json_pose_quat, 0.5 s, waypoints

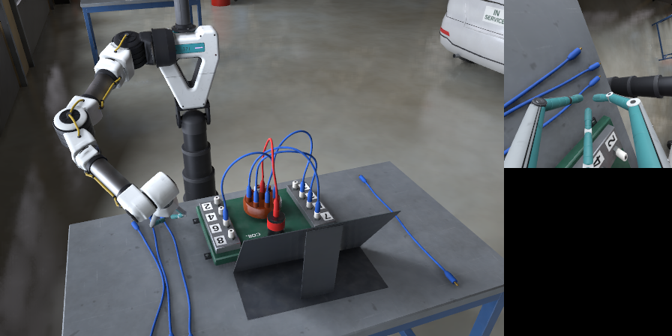R 433 -160 71, -62 1 -79, -50 77 40, 23, tips 0 -18 199, 16 9 199, -16 10 199. Base. Camera 1531 -144 935, -82 21 -54, 25 97 -1
{"arm": {"position": [0.433, -0.160, 0.071], "rotation": [0.304, 0.322, -0.889, -0.116], "gripper": 0.023, "thumb": [0.000, -0.018, 0.199], "index": [0.016, 0.009, 0.199], "middle": [-0.016, 0.010, 0.199]}, "base": [0.000, 0.000, 0.000]}

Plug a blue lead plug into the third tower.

{"arm": {"position": [0.377, -0.195, 0.049], "rotation": [0.363, 0.273, -0.887, -0.084], "gripper": 0.024, "middle": [-0.015, 0.010, 0.199]}}
